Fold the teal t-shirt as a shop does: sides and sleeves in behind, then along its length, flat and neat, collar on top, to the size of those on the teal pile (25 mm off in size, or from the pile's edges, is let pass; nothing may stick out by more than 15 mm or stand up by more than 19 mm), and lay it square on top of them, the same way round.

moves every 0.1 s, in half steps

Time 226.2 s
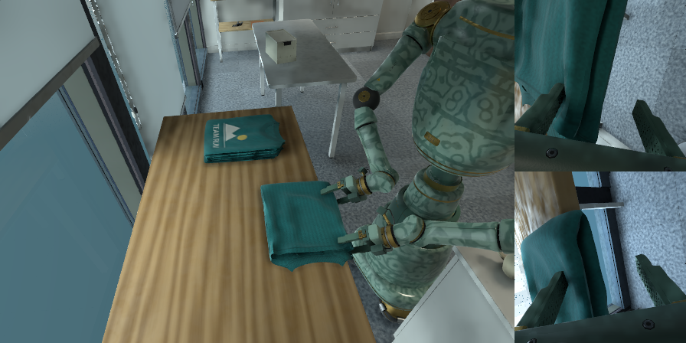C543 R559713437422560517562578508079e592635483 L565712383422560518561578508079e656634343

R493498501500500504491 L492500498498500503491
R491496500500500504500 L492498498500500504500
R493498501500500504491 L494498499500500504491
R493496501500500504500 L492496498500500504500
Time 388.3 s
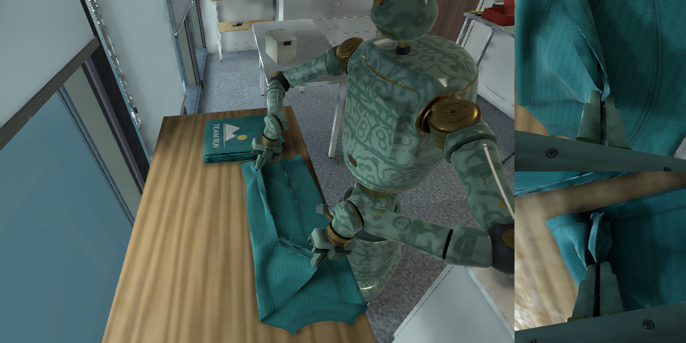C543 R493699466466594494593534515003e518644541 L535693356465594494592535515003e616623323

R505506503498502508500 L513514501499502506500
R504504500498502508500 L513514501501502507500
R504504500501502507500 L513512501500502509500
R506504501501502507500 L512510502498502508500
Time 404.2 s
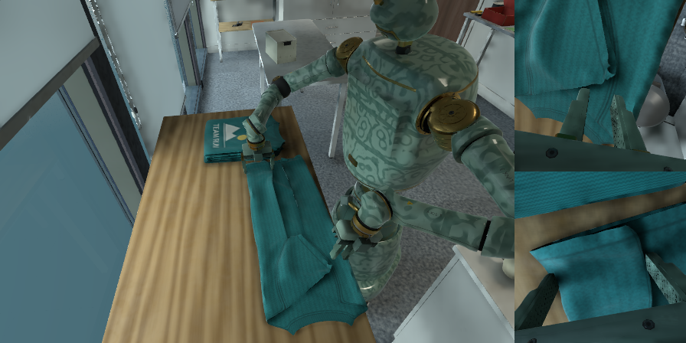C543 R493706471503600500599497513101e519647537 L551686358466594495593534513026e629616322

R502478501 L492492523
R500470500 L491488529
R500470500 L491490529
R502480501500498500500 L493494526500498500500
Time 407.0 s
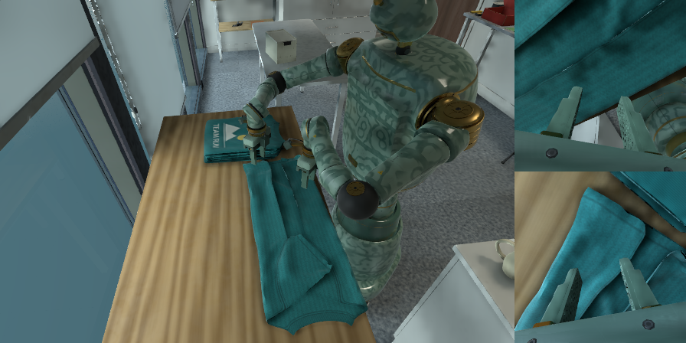C543 R494687465500600500558499582045e514640533 L538685431497600497557504582042e555631362

R502488497499482502500 L493500549505484496500
R502492497499488502500 L496500537504488497500
R501494498500494500500 L498498524504492497503
L499498511
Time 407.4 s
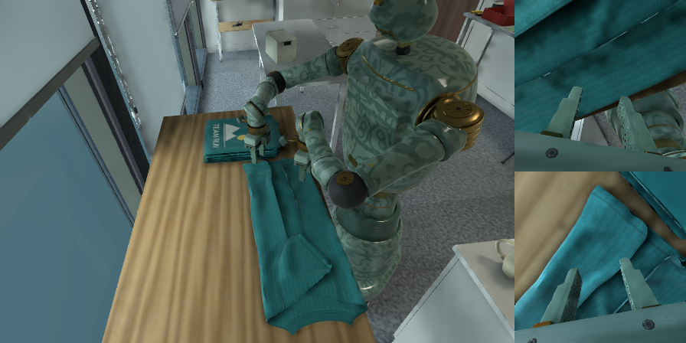C543 R494685464500600500550500587045e513640533 L537685440500600500549500587043e551630368

R500500500500498500500
L502500501
hold
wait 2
B500499501
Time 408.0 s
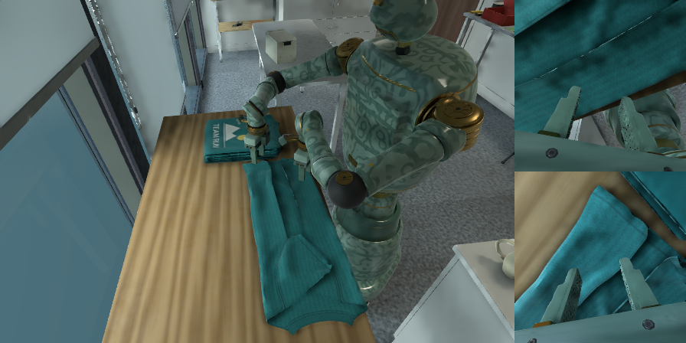C543 R494685464500600500549500587045e514640533 L537685440500600500549500587045e551631369

B499494506
B497488513
B495481520
B494474526
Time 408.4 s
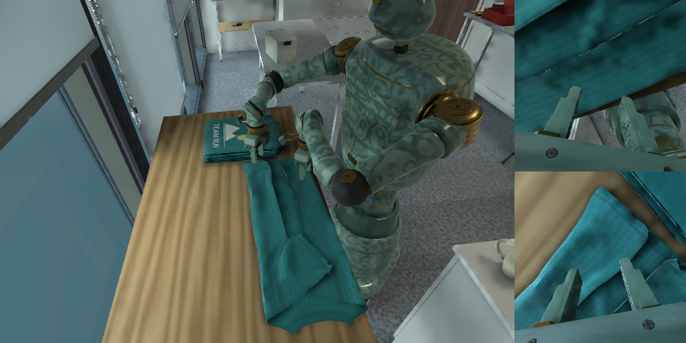C543 R493685464500600500546500589045e511640534 L537685442500600500546500589045e554631371

R502498501 B493468533
B492463538
B491459543
B490455547
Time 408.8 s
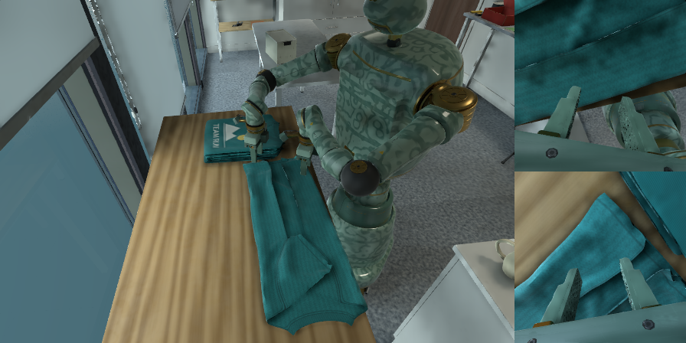C543 R492685466500600500536500593045e502640537 L538685449500600500536500593045e563631380

B490451550
B489449552
B489447554
B489447555
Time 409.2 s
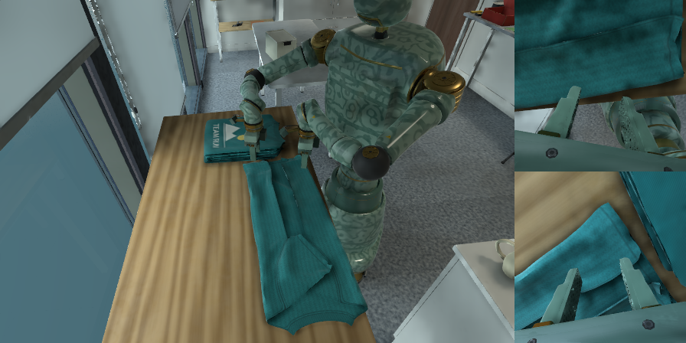C543 R490685469500600500521500598045e489640540 L539685459500600500522500598045e573631394

B490447555
B490448554
B490450552
B490453549
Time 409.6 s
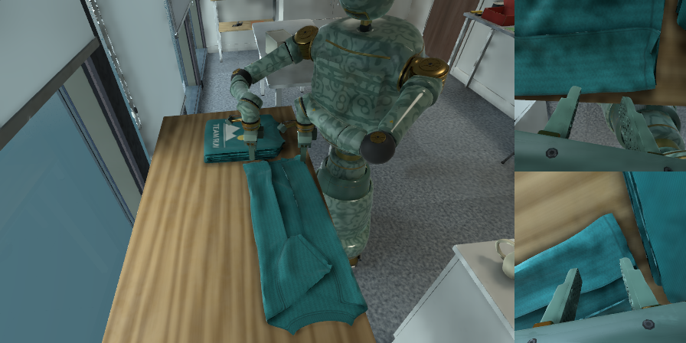C543 R488685471500600500506500600045e475640541 L537685468500600500506500600045e581631410

B490456545
B491460541
B492465536
B494471530
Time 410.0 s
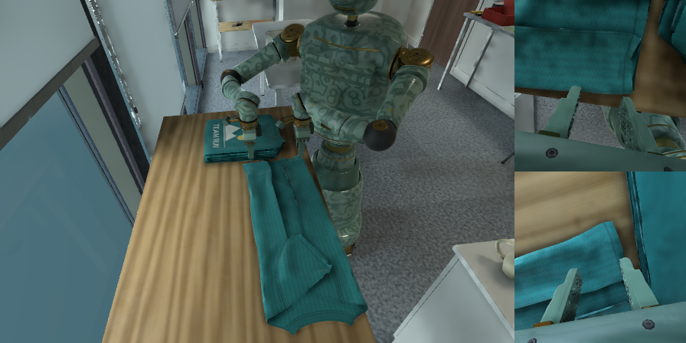C543 R486685472500600500493500600045e465640540 L535685476500600500493500600045e586631424

B495477524
B496484517
B497490510
hold
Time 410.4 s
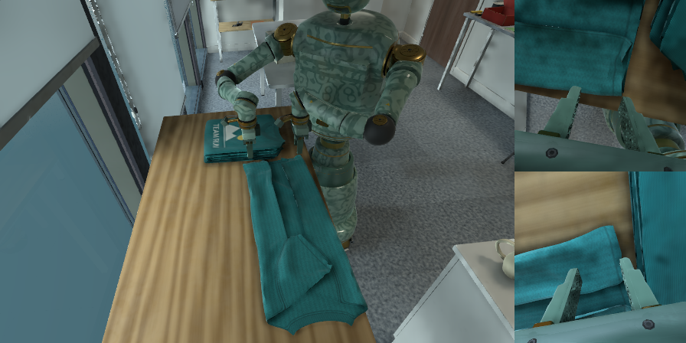C543 R485685473500600500488500599045e460640540 L534685479500600500488500599045e587631430

hold
hold
hold
hold
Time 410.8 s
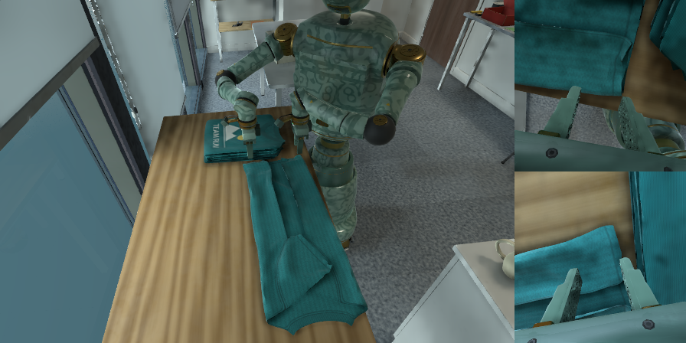C543 R485685473500600500488500599045e460640540 L534685479500600500488500599045e587631430

R503506504498500499497 L498506508498500499500
R503512506497500501495 L497512514497500501497
R504516509496500500500 L495516518496500500500
R504516509 L495516518496500500500
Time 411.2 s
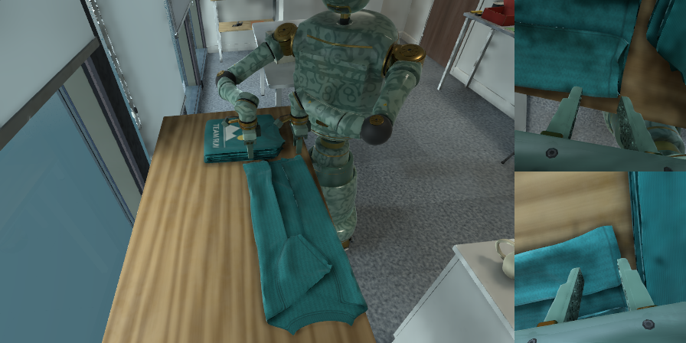C543 R485687474500600498488502599040e460642542 L533687481500600498488502599042e585632432

R505516507497500498500 L495516518
R505516507496500500497 L496516519497500501500
R504516509 L496516516496498500500
R504516509497498501500 L496516516496498500500
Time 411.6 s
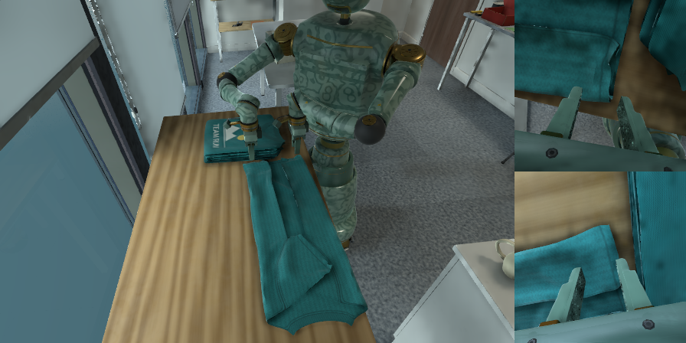C543 R486691475500600496488504599037e461644545 L532691485500600496487504599042e582633435

R503520506496498500500 L499520511496500500500
R503524504 L501522507
R501526503498500499500 L501524503498500499500
R500526500498500499500 L499526502497500501500
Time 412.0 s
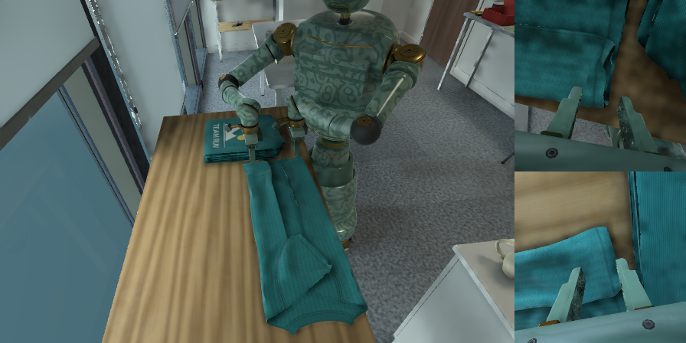C543 R486696476501600494487506599037e462648547 L531696486501600493487507599042e580636437

R500528500496500500500 L501526503497500501500
R501526503 L501526503497500501500
R501526503496500500500 L501526503497500498500
R501524503 L501524503e501520510
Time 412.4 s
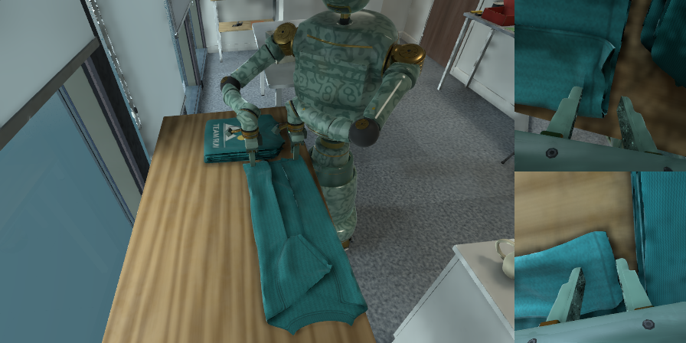C543 R486702477501600491487509599037e463651550 L531702487501600491487509599042e580639439

R499516502 L502514501497500501500e503516506
hold
hold
R502498501 L499498502
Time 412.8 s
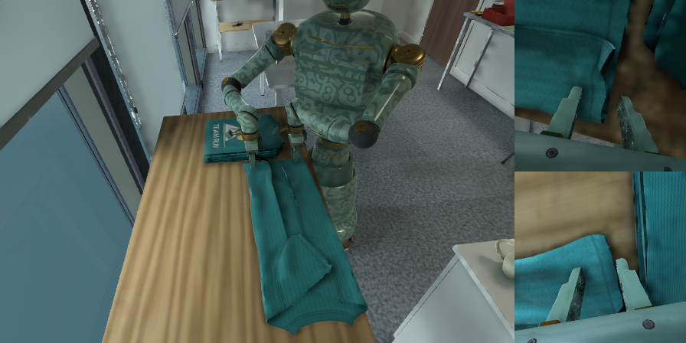C543 R486704477501600491487509599037e464652550 L532703487501599490487510599042e580641439

hold
R502504501 L500504500
R500510500 L500510500
hold
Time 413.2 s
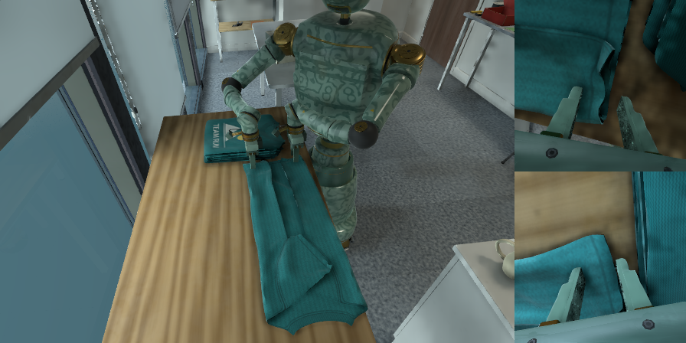C543 R486705477501600491487509599037e464653551 L531704487501600490487510599042e581642440

L500502500
hold
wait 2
R502502501 L502502501
R502504501
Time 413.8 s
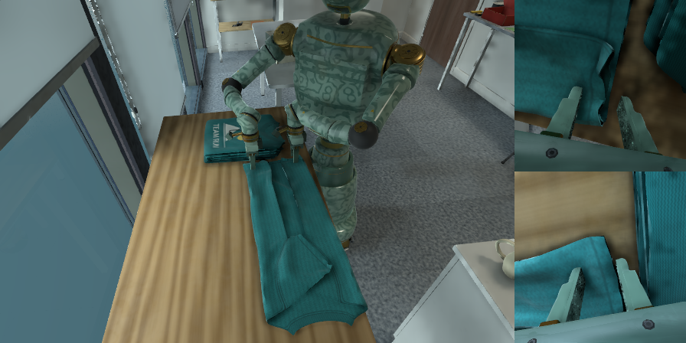C543 R486706477501600491487509599037e464653551 L531705487501600490487510599042e581642440

L502502501
R500500500
L500500500
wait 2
R500500500 L502502501
R500502500
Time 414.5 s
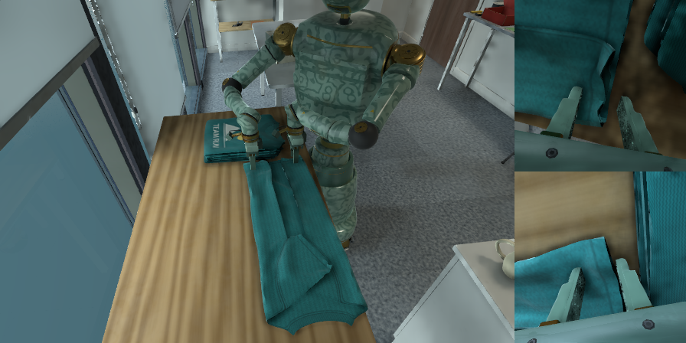C543 R486706477501600491487509599037e465653551 L531705487501600490487510599042e581643440

R502502501 L500502500
hold
hold
hold
R500502500 L502502501
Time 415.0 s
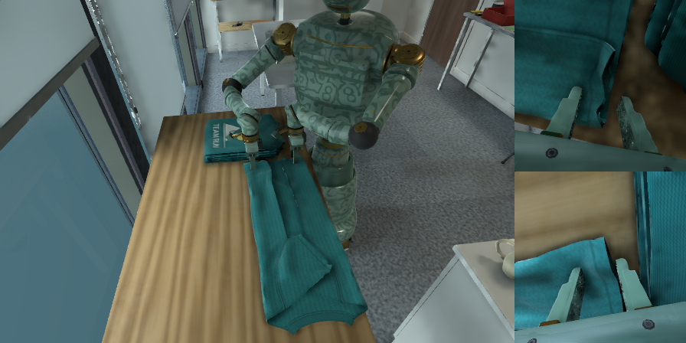C543 R486706477501600491487509599037e465653551 L531706487501600490487510599042e581643440

hold
R502502501 L500502500
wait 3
R500502500 L500504500500500500500
R500504500
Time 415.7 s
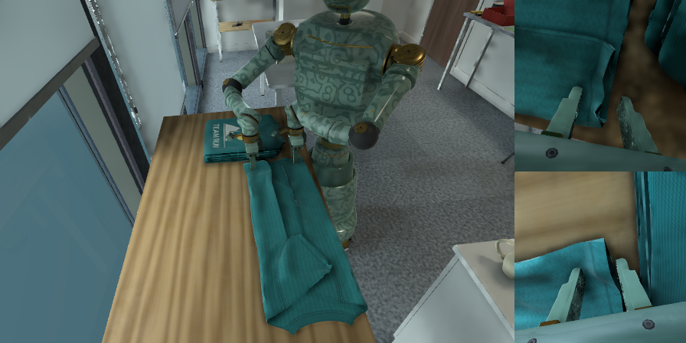C543 R486707477501600491487509599037e465654551 L531706487501600490487510599042e581643440

hold
hold
R500502500498500499496 L501504498498500499496
R501502498496500500491 L502504497498500499492
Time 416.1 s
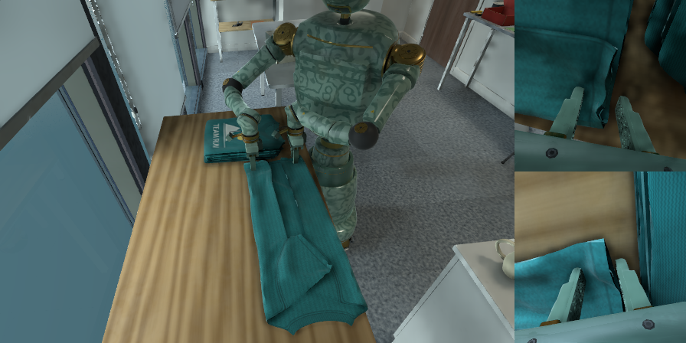C543 R486707477501599490487510599028e465654551 L532706487501600490487510599034e581643440

R500502496494500499500 L501502494496500500500
R500502496496500500497 L501502494496500500495
R501502494 L499502493496500500500
R501502494498502499496 L501502494497500498495
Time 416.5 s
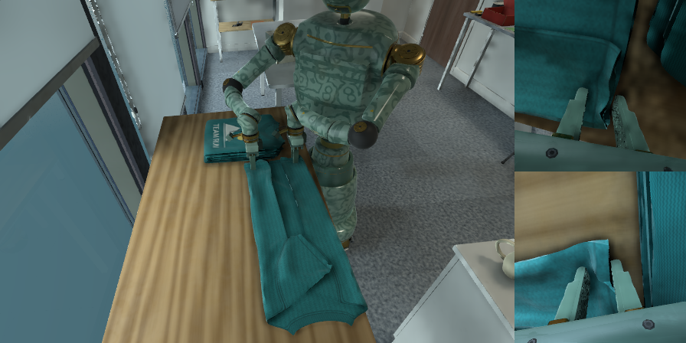C543 R486707476501599487487513598026e465654552 L532706486501599488488512599030e581643440

R501502494 L500502491
R500502496498500499496 L502502492497500501496
R501502494 L502502492497500501500
R501502494500500500496 L501502494498500499495
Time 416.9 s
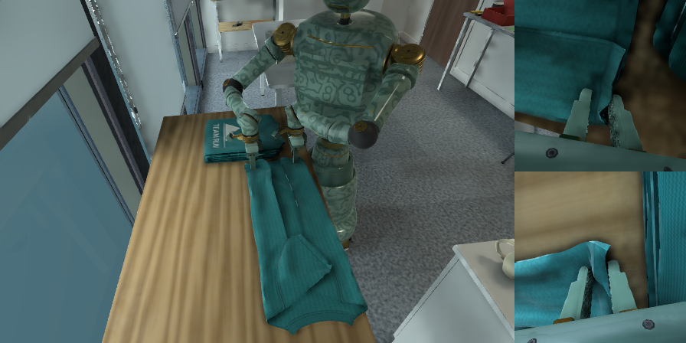C543 R487707475502599486487514598019e465654552 L532706485501599486488514598021e581642440

L501502494
R500500496500500500497 L501500494500500500496
R500500496 L501500494
R500500496500500500493 L501500494500500500494
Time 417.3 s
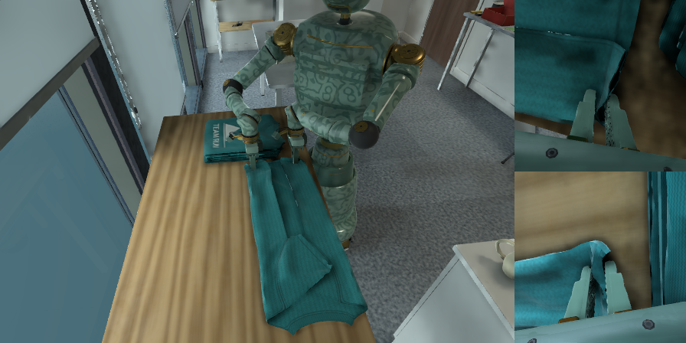C543 R487707474502599486487514598005e465655551 L532706483502599486488514598006e581642439

R501498494502500501493 L501498494502500501494
R499498493503500502500 L501498494504500500500
hold
hold
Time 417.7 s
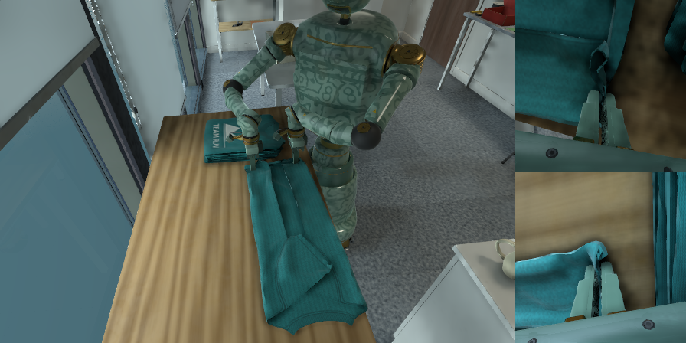C543 R487706473501599488487512598005e466654549 L532706482501599488488512598006e582642438

R500498500500500500490
hold
L501500498
hold
hold
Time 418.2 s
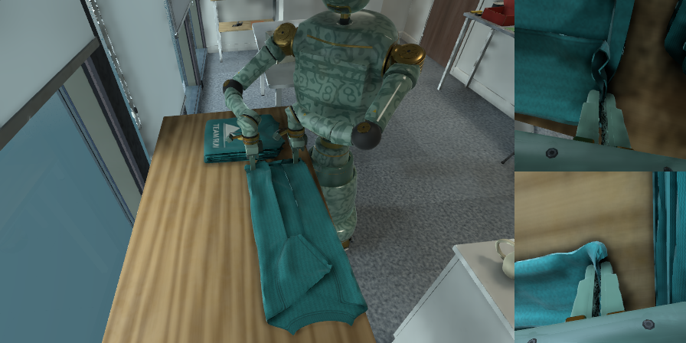C543 R487706473501599488487512598004e466654549 L532706482501599488488512598006e582642438

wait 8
R501490498 L501490498
R502482497502500501500 L502482497502500501500
R500476496504500500500 L503476495504500500500
R501476494504500500500 L503476495504500500500
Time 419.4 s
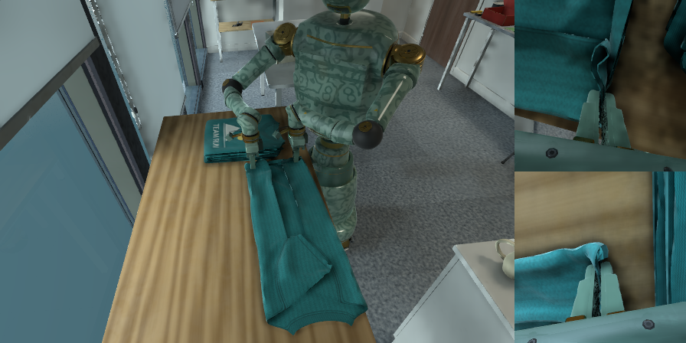C543 R487703472501599489487511599004e465652547 L532703482501599489488511599005e583640437

R501476494504500500500 L503476495504500500500
R500478496504500500500e500492484 L503478495
R500476496504500500500 L505478496503500499500
R500476496 L503476495504500500500
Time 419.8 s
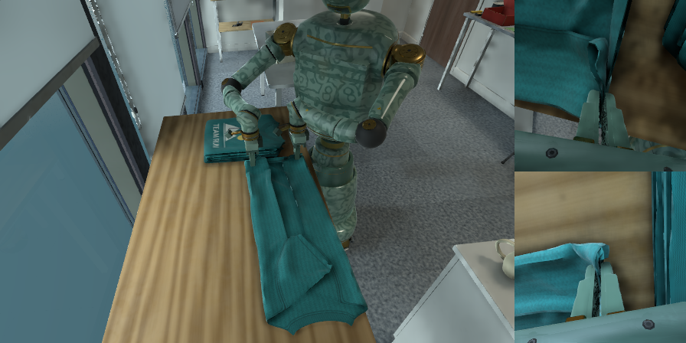C543 R487699471501600492487508599004e464650544 L533698481501600491488509599005e584637434

R502476492503500502500 L505476491
R506474490503500502500 L509476489503500499500
R507474488504500500500 L509474489503500499500e514490487
R507474488 L509474489503500502500
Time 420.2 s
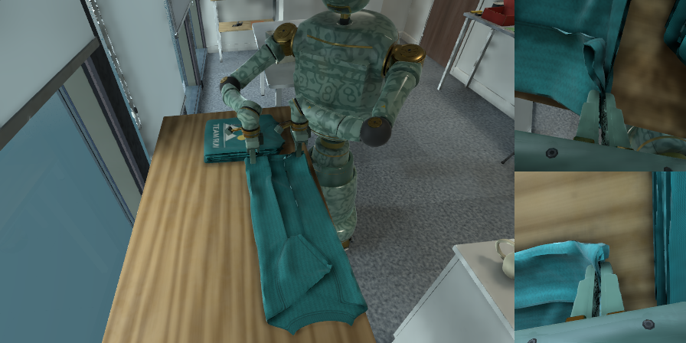C543 R488693469500600495487505599004e464647539 L534693478501600494488506599005e586634432

R507476488503500499500 L510476490
R507476488503500502500 L510476487503500499500
R505474487503500502500 L510474487503500499500
R506474490 L509474489504500500500
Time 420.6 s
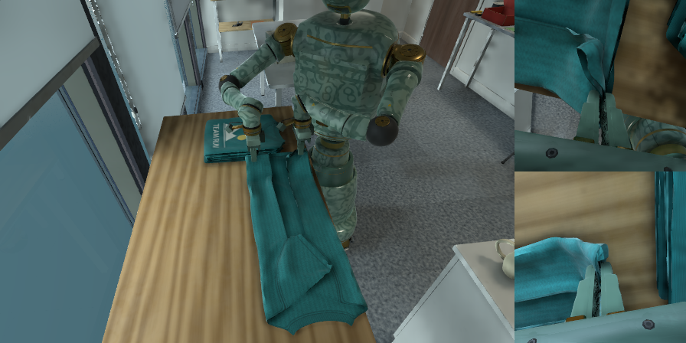C543 R489688466500600497487503599004e464643535 L536687475500600497488503599005e590631429

R506474490503500499500 L509474489
R507474488504500500500 L509474489503500499500
R507474488504500500500 L509474489503500499500
R507476488 L509478489
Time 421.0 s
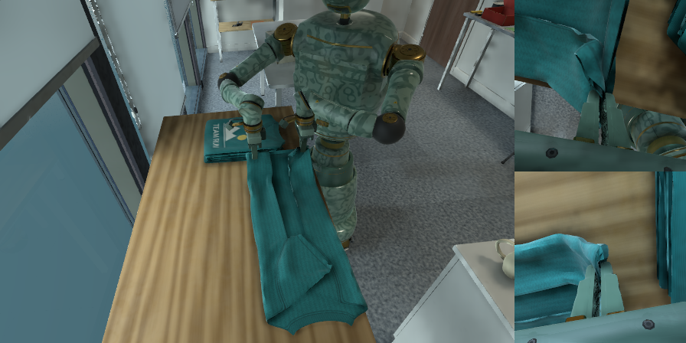C543 R490683464500600499488501599004e464638530 L537683473500600499488501599005e593627426

R504484493502500501500 L506486494502500501500
hold
hold
hold
hold
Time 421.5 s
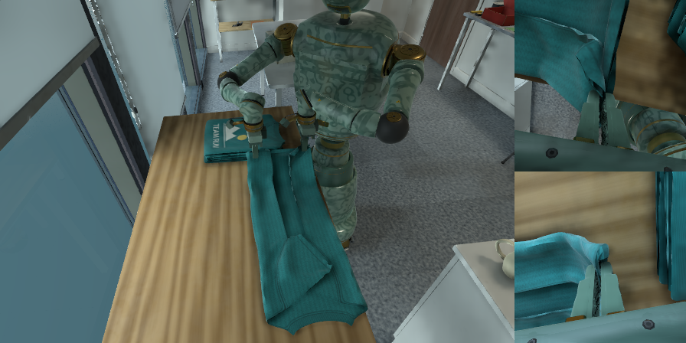C543 R491681462500600500487500599004e464637528 L538680472500600500488500599005e594626425

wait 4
R500492500 L503490499
R501482498502500501500 L502482497503500499500
R502472497504500500500 L503472495504500500500
R503466495506500501500 L501468494504500500500
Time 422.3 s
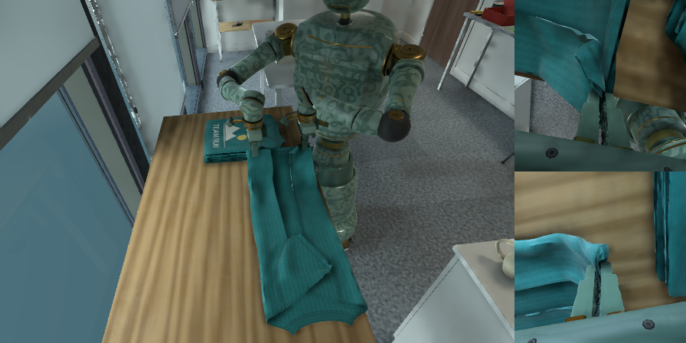C543 R491678462500600501488499599004e464634527 L538677471500600501488499599005e595624424

R501464494 L503464495504500500500
R500466496504500500500 L503464495504498500500e511484492
R501470498504500500500 L503470495504500500500
R502476497 L502478497
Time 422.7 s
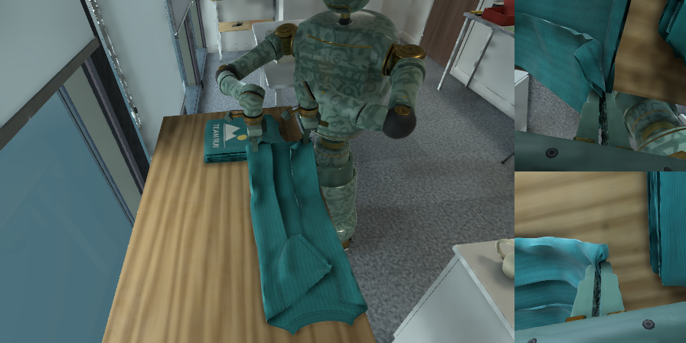C543 R491671461500600505488495599004e464628524 L539670470499600505487495599005e597620423

R501486498502500501500 L502488497
hold
hold
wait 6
B501501500
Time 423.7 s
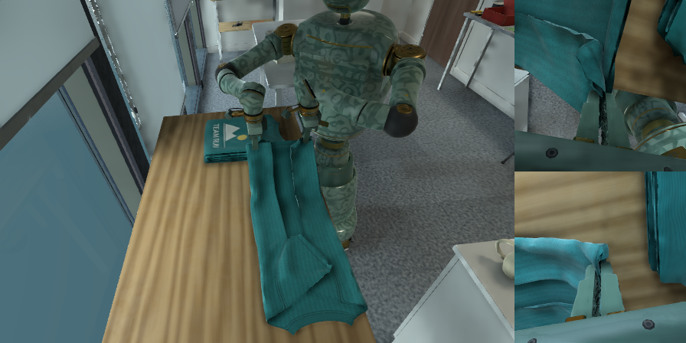C543 R491669460499600505488495599004e464626523 L539669469499600505488495599005e597619423

B502502500
B505504500
B507506500
L500498500 B509509500
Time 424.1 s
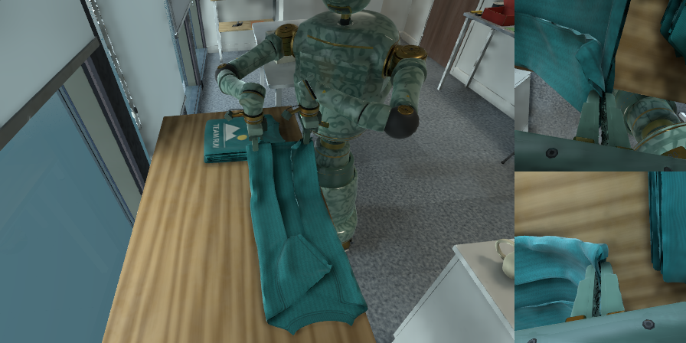C543 R491669458499600505488495599004e464626521 L539669467499600505488495599005e597619420

B511511500
B513512500
B515513500
B516515500
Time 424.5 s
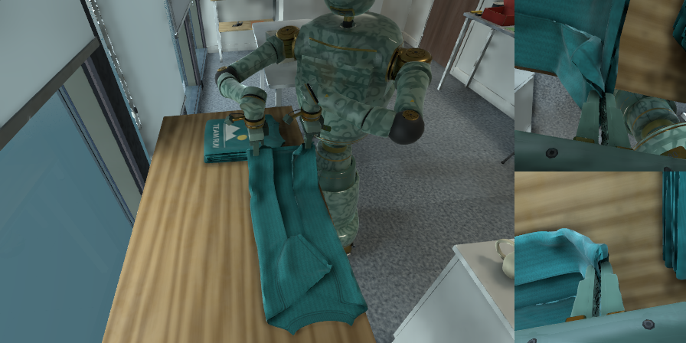C543 R492669451499600505488495599004e465626513 L540668460499600505488495599005e598618413

B518517500
B520519500
B521520500
B522521500
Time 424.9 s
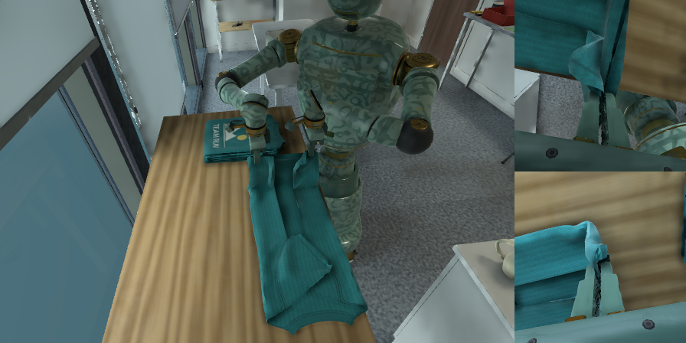C543 R494669440499600505488495599004e467626502 L541669449499600505488495599005e599618402

B523522499
B524523499
B525524500
B526524500
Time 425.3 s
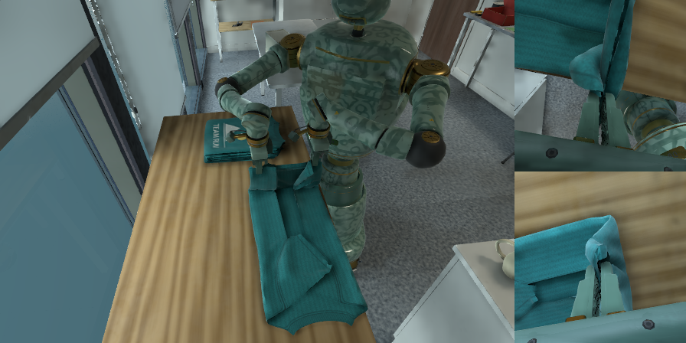C543 R495669428499600505488495599004e468626489 L543668437499600505488495599005e601618388

B527525500
B527525500
B527525500
B526525500
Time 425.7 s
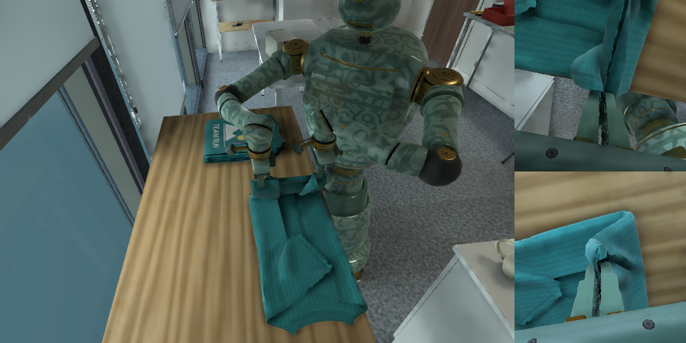C543 R497669411499600505488495599004e470626473 L545669420499600505488495599005e603619373

B526525500
B526524500
B526524500
B525523500
